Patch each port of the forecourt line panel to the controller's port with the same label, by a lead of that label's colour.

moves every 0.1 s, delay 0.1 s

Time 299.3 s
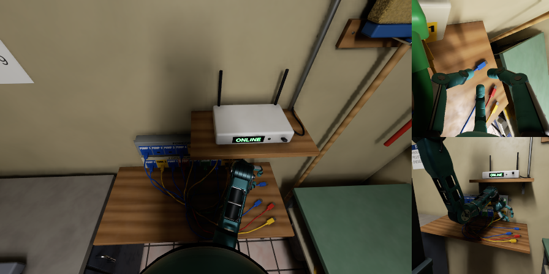C547 R549673352564574520559469426031t500477652i521512652m479512653e504645268

R489495499500499493500
R496499499
hold
Rt500499500
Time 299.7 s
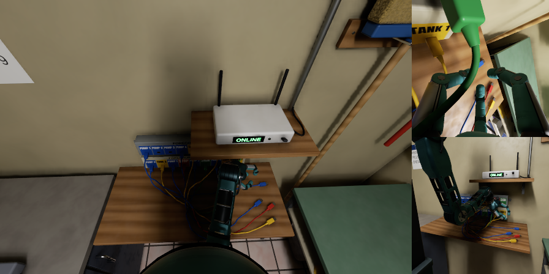C547 R546670351570569520557464426031t500477652i521512652m479512653e501647266

hold
Rt500498501i501500500m499500500
R501501500500500499500
R505502499
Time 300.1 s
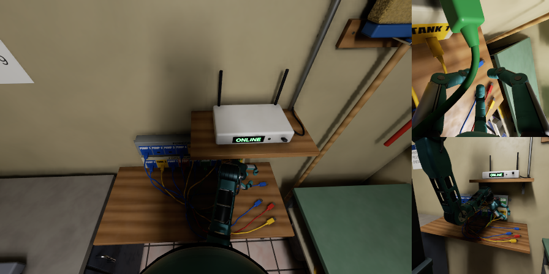C547 R546670351570569520557464426032t500475653i521512652m479512653e501647266

R515502496
R524503493
R529503492t500500499
R530505492
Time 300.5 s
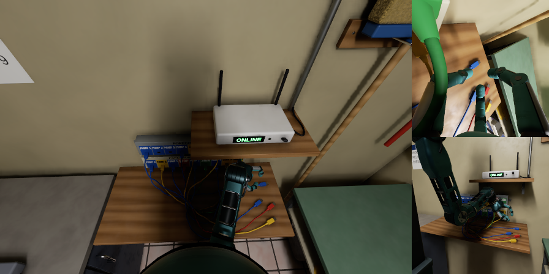C547 R553671349570568521557463426033t500475653i521512652m479512653e502647265

R524510495t500501499
R517517498500501500500t500501500
R509523500
R505524501
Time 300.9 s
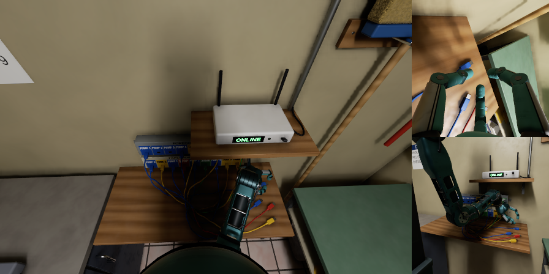C547 R561676348570568520556464426032t500476652i521512652m479512653e505647265

R502519501
R501511501
hold
hold
